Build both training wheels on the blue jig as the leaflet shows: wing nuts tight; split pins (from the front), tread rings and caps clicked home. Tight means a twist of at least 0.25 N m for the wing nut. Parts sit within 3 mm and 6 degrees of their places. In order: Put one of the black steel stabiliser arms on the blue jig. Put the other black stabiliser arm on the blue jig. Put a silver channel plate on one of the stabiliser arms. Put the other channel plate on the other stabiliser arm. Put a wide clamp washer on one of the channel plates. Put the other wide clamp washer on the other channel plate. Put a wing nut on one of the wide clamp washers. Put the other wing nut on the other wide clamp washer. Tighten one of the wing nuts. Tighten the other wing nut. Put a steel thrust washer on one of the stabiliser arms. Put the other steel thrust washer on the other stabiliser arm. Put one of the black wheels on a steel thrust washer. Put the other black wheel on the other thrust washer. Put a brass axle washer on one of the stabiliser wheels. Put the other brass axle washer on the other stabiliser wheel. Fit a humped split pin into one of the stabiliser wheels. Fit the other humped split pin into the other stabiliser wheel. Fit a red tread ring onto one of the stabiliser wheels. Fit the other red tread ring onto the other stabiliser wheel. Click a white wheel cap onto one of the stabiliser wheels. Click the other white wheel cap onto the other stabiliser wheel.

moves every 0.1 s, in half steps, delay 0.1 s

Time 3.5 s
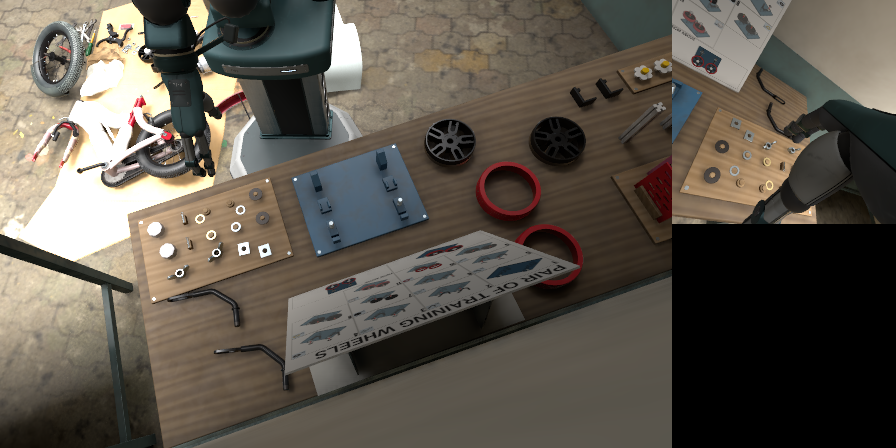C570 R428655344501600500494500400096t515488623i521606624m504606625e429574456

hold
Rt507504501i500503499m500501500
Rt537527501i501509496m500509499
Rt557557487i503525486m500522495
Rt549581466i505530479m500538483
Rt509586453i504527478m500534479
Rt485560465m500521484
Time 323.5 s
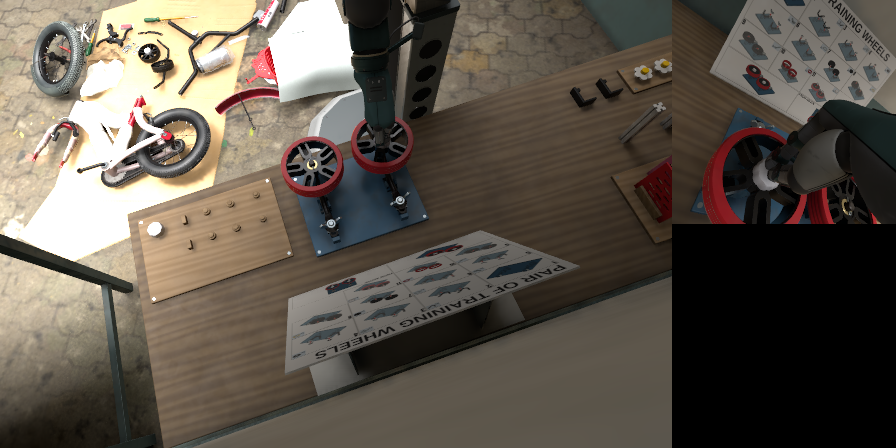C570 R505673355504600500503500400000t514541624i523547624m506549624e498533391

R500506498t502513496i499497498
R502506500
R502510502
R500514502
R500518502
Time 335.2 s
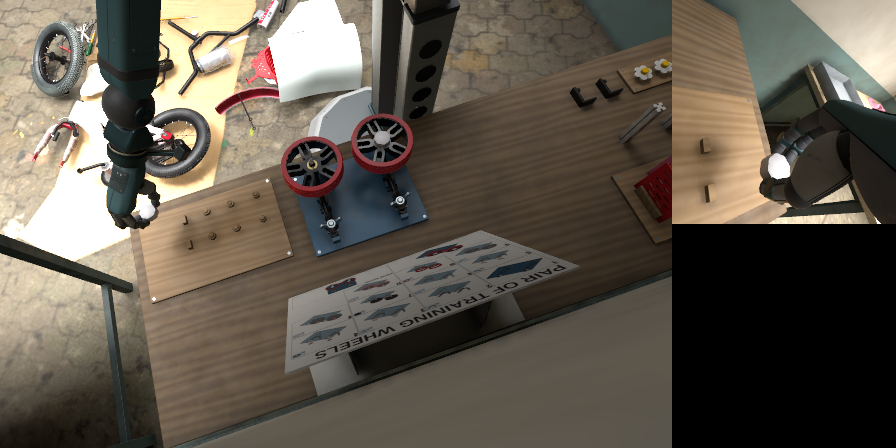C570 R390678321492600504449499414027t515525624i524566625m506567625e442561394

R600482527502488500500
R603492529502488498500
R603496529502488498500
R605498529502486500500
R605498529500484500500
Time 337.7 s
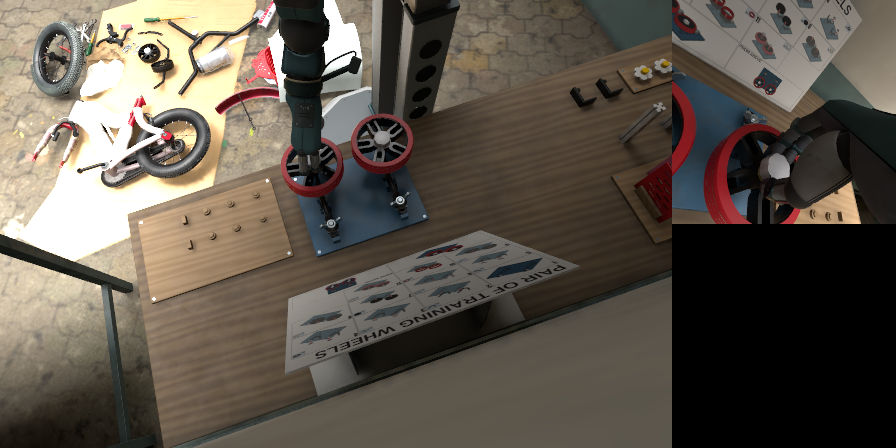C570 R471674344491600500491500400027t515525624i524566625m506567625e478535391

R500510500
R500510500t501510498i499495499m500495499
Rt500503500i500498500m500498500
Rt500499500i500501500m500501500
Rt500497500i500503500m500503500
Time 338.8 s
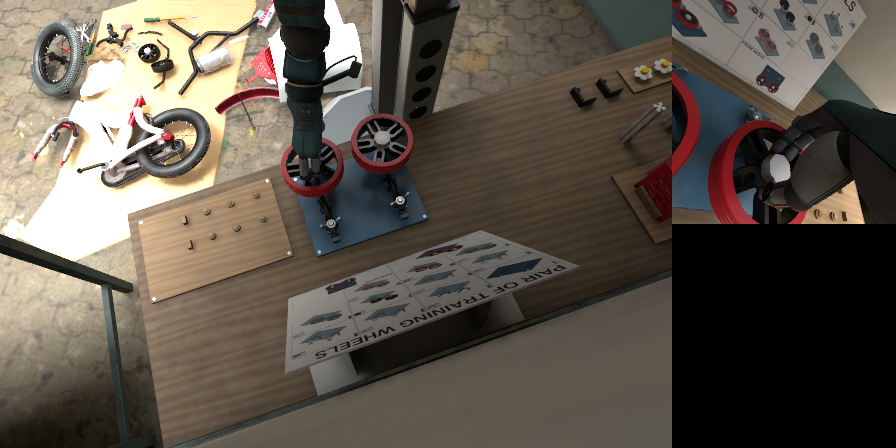C570 R471677344491600500491500400037t515520625i524572626m506573626e478537389

R500498500
R498492500499510492500
R496484499498522486500
R494478499498528482500
R494478499496526482500
R496488501498518488500
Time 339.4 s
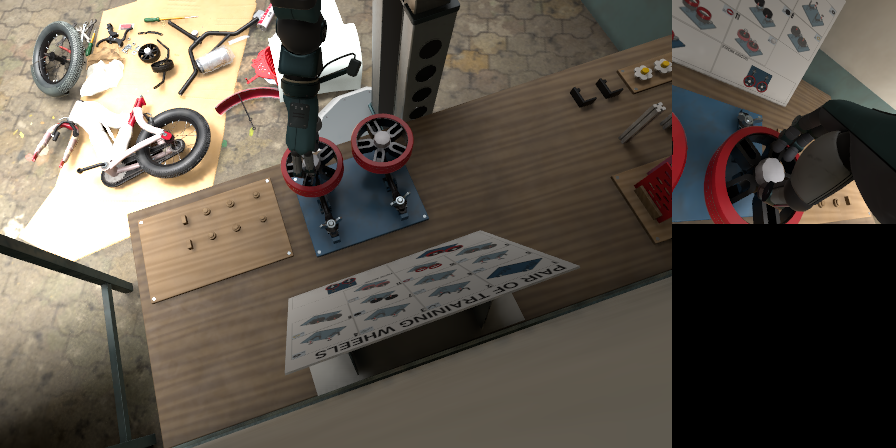C570 R470673343501600499476500403037t515521625i524572626m506573626e477535391

R498496500
hold
Rt500507500i500494500m500494500
hold
Rt500506500i500494500m500494500
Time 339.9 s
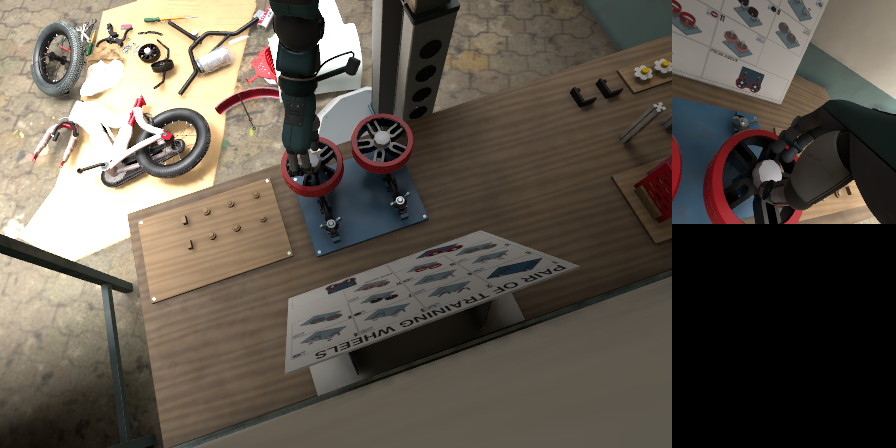C570 R470672343505600499471500404031t515524625i524569626m506570626e477534392

Rt500505500i500494500m500494500
Rt500505500i500494500m500494500
Rt500505500i500494500m500494500
Rt500505500i499494500m500494500
Rt500505500i499494500m500494500
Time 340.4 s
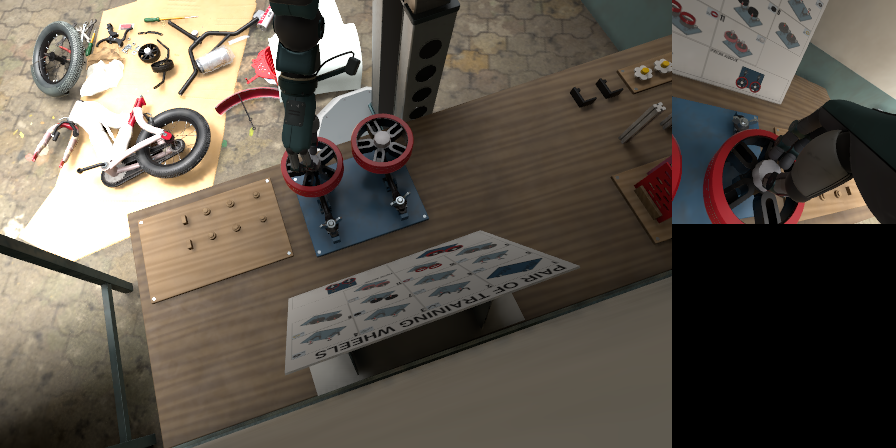C570 R470672343505600499471500404013t515532625i524560626m506560626e477534392

Rt500505499i500493499m500494499
Rt500506499i500493499m500493499
Rt500505500i500495500
hold
Rt500504500
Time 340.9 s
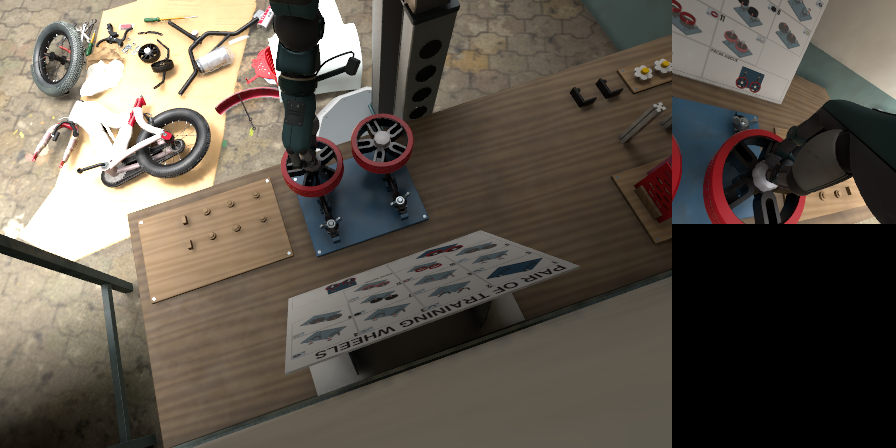C570 R470672343505600499471500404000t515540624i524551626m506551625e477534392

Rt500503499i499498499m500498499
Rt500507498i499496499m500497499
Rt500506498
Rt500503499i500498499m500498499
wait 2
R500502500
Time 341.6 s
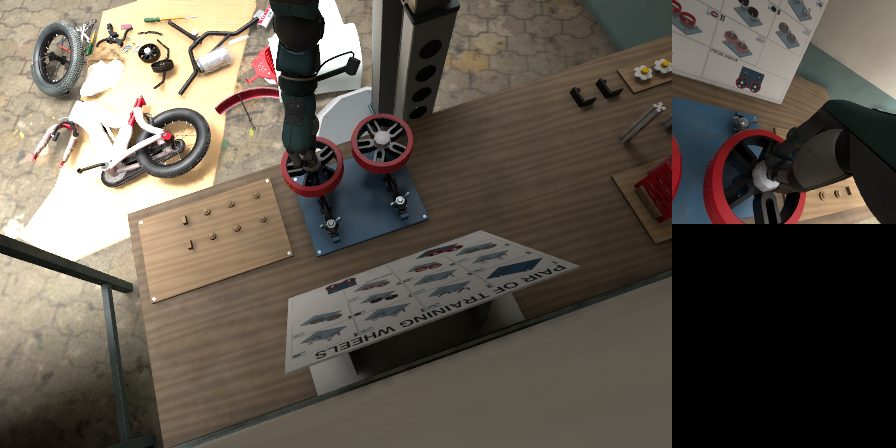C570 R470672343505600499471500404000t515541624i524550625m506550625e477534392

R498506500
R498508500
R498506500
R498506498t501508497i499496498m500497498
R496504499t501513495i498494497m499495497
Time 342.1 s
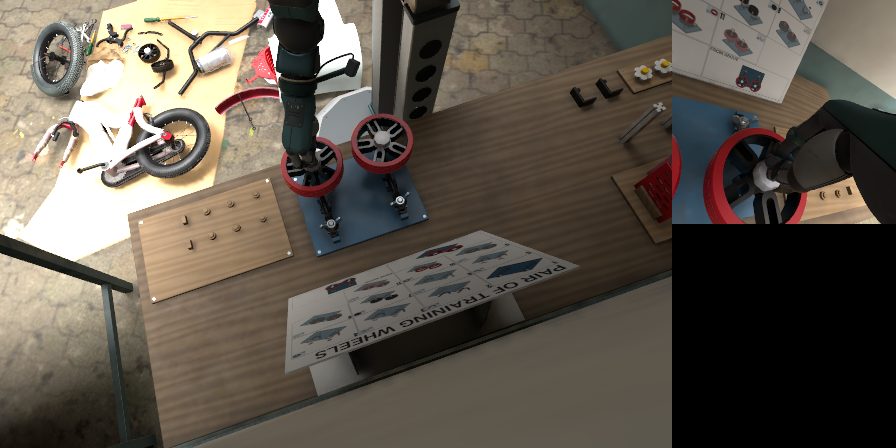C570 R470673343505600499471500404000t515541624i524550625m506550625e476535392

R496504501i498494498
R496504502i498495498
R499504504m500495498
R499504506
R499504504500500500500
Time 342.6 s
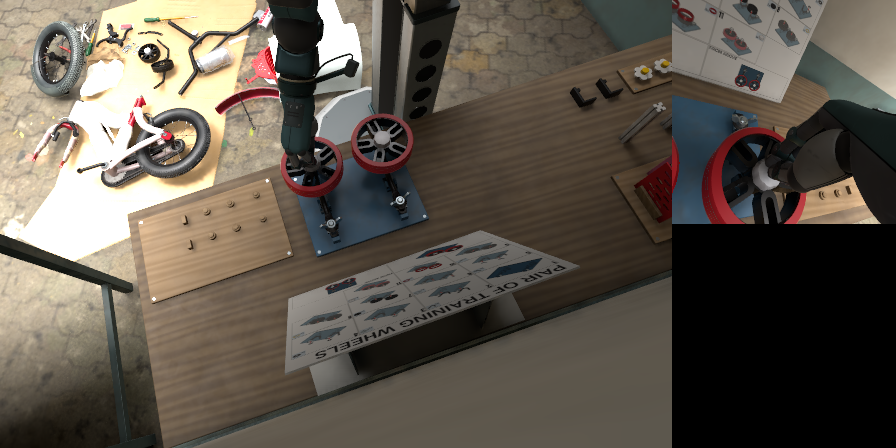C570 R469673343505600499471500404000t515543623i524549625m506549624e476535392

R498506500
R502508500
R502510500
R502516500
R502520502
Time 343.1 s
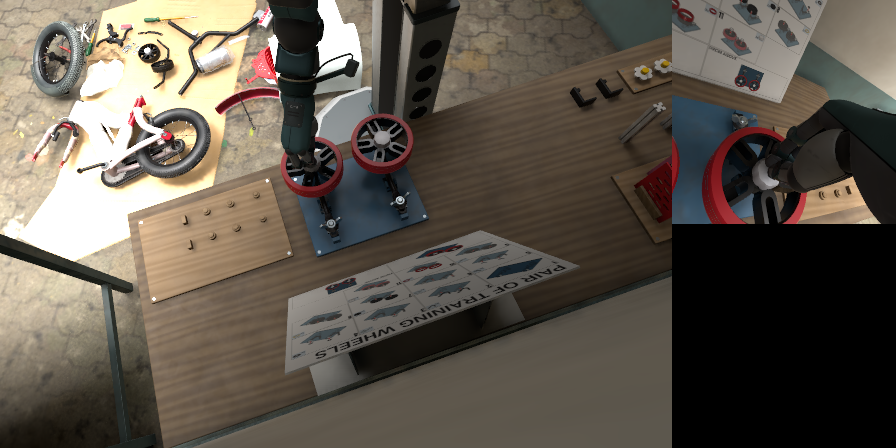C570 R469673343505600498471500404000t515543623i524549625m506549624e476535391

hold
R502518502
R502506502
R502494502
R502492500
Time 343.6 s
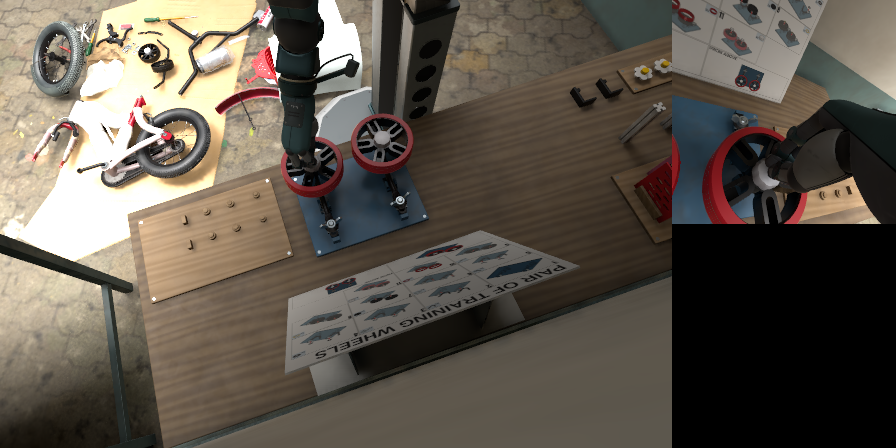C570 R469673344505600498471500404000t515543623i524549625m506548624e476535391

hold
hold
hold
Rt501510496
Rt501503498i500501500m500502499
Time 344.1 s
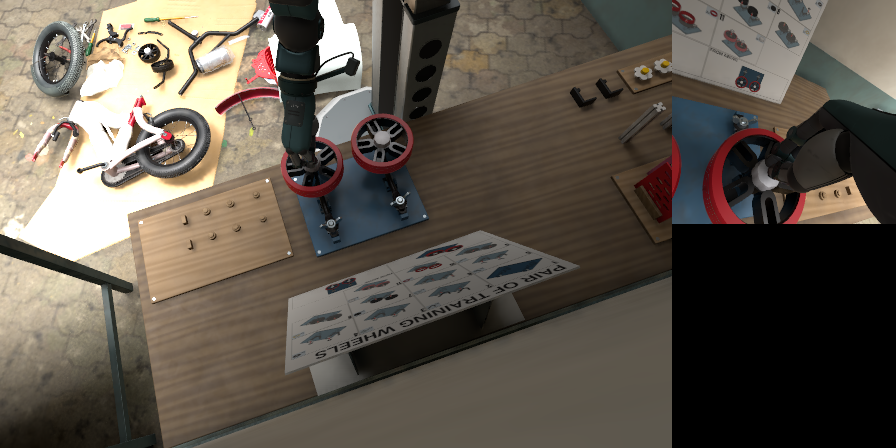C570 R470673343505600499471500404000t515543623i524550625m506549625e477534392

Rt500489501i501513501m500515501
Rt500479501i501520501m501522501
Rt500479501i500517500m500519501
Ri499512499
Ri499506500m500504500
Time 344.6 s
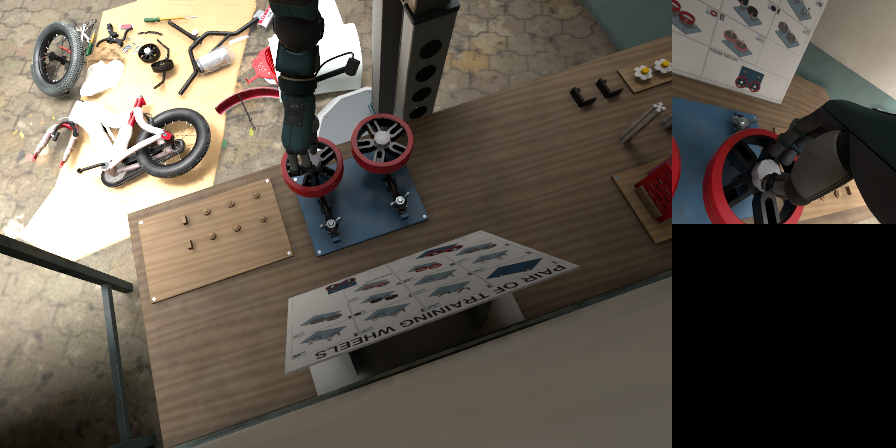C570 R470672343505600499471500404027t515526624i525567626m507569625e477534392

hold
Ri500501500
hold
R500502502
R500508502
R500516502
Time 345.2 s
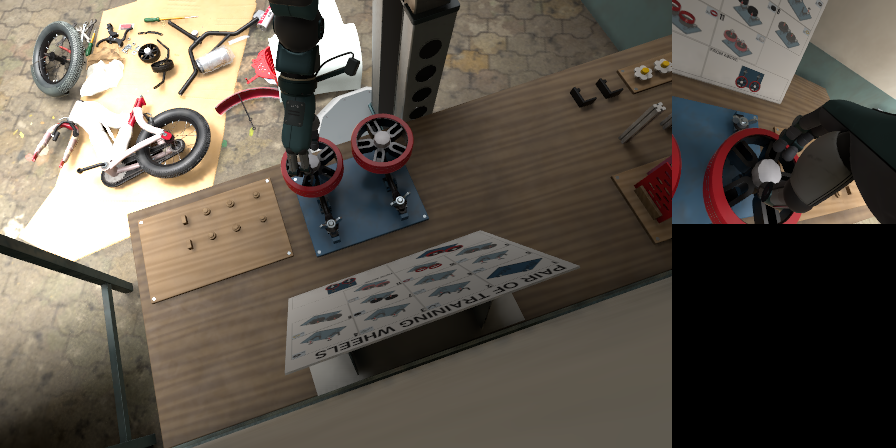C570 R470673344505600499471500404038t515520624i524573625m507573625e476534392

R500520500
R500520500
R500512500
hold
hold
